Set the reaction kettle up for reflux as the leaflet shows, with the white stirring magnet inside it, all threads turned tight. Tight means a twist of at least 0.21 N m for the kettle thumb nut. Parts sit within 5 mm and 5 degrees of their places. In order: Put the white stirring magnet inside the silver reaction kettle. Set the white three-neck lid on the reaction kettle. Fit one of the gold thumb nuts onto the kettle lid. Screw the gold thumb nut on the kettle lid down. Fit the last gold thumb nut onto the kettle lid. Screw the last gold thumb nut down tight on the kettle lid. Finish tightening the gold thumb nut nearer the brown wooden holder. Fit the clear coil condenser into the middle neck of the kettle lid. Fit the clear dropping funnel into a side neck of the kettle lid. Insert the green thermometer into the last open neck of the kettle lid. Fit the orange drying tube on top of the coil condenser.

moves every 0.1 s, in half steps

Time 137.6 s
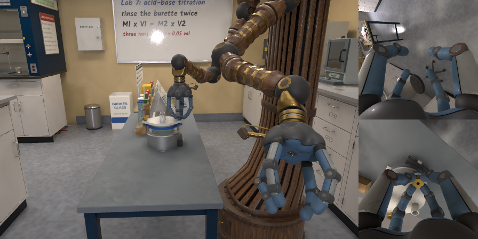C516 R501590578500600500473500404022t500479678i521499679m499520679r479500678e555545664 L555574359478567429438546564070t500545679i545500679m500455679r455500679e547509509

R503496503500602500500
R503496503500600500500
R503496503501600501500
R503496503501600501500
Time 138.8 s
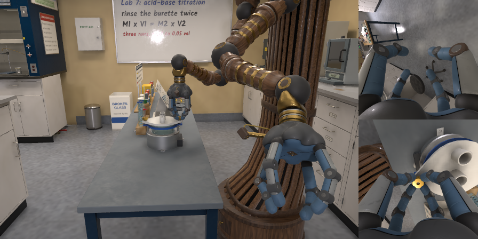C516 R501590578500600500447500585022t500479678i521500678m499520679r479500678e567548654 L555574359477567429438546564070t500545679i545500679m500455679r455500679e547509509

R503496500500600500500t500507496i489502494m499488494r511499495
R503496500500600500500t500501500i499500500m500499500r501500500
R503496500500568500500t500499500i501500500m500501500r499500500
R503498500500490500500t500499500i501500500m500501500r499500500
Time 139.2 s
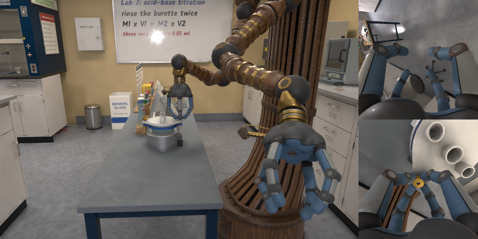C516 R501589578501600500500500600026t500477678i523499679m500523680r478500679e570548652 L556574359477567429438546564070t500545679i545500679m500455679r455500679e547509509

R501498501500426503500t500498499i501500499m499501499r498500499
R501498501499402501500t500497499i502500499m500502499r497500499
R501498501500400500500t500496500i503499499m501503499r496500499
R501498501500402500500t500498500i503499499m501503499r497500500
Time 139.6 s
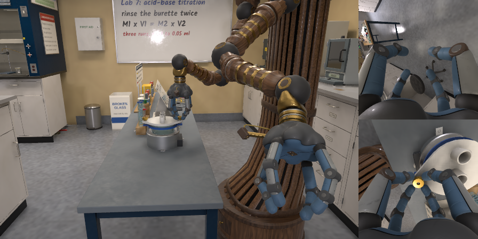C516 R501589578500600500434500575032t500474678i526500678m499525679r474500677e567548654 L555574359478567429438546564070t500545679i545500679m500455679r455500679e547509509

R501498501500402500500i503500500m500503500e476492513
R500498503500402500500t500499501m500503500r499500501
R501498504500402500500r499500501
R503500503499400499500r499500501
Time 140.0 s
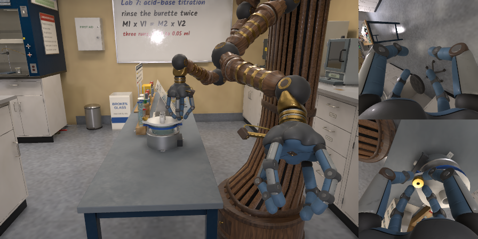C516 R501589578500600500400500509036t500472679i528500678m499528679r472500679e564548657 L555574359478567429438546564070t500545679i545500679m500455679r455500679e547509509

R501498501499398499500
R501498501500398500500
R503498503500398500500
R503498503500398500500
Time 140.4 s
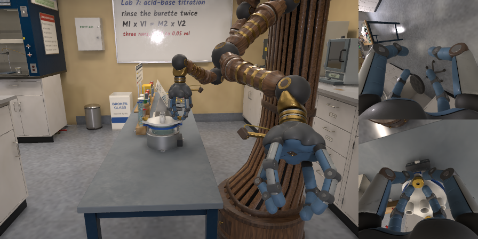C516 R501590578500600500423500436037t500472679i528500678m499529679r472500679e560547660 L555574359477567429438546564070t500545679i545500679m500455679r455500679e547509509

R501498501500398500500
R501498501500396500500e467486515
R500498503500396500500
R500498503500398500500
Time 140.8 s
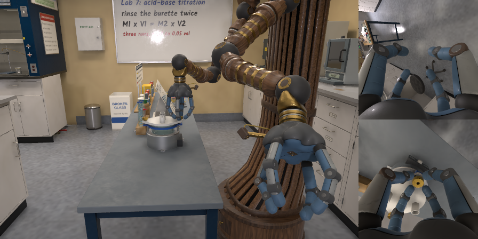C516 R501590578500600500492500400037t500472679i528500678m499529679r472500679e555545664 L555574359477567429438546564070t500545679i545500679m500455679r455500679e547509509

R503498503500398500500
R503496503500398500500
R503498503500398500500
R501498501500396500500
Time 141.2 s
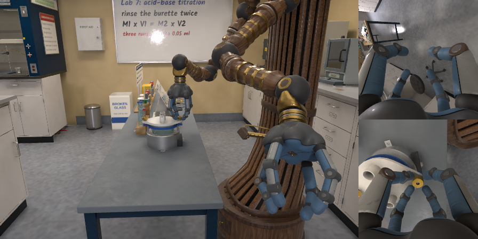C516 R501590578500600500565500424037t500472679i528500678m499529679r472500679e550542668 L555574359477567429438546564070t500545679i545500679m500455679r455500679e547509509

R501498501500394500500
R501498501499394499500t500502500i499500501m501498500r502500500
R501498504499394499500t500505500i496500501m501495500r505500500
R501498504500398500500t500505500r505500500e456470518
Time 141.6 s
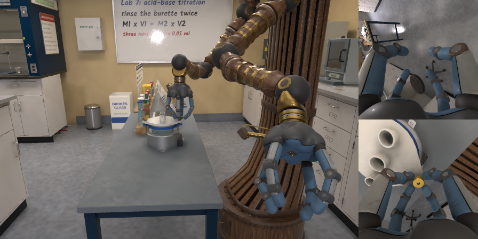C516 R501590578500600500600500494031t500476679i526500679m500526679r475500679e542538673 L555574359477567429438546564070t500545679i545500679m500455679r455500679e547509509

R503498503500434500500t500505500i494500500m500495500r505500500
R501496501500476500500t500503500i494500500m500495500r506500500
Rt500499500i494500500m500495500r506500500
Rt500503498i495500497m500496498r504500497
